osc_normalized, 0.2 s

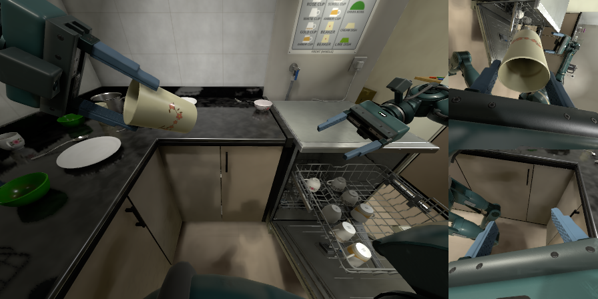R 361 -381 1013, 9 89 -46, 97 3 25, 90. L 364 51 1145, 7 -80 -60, -14 -60 78, 73. Base. Head -14 37. Camera 114 -21 1228, 78 -19 -60, -24 -97 0

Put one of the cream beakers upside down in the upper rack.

[0.019, 0.190, 0.105, 0.167, -0.003, -0.005, -0.64, 0.043, -0.169, -0.024, -0.039, -0.137, -0.193, -0.22, 0.000, 0.000, 0.000, 0.000, 0.000]
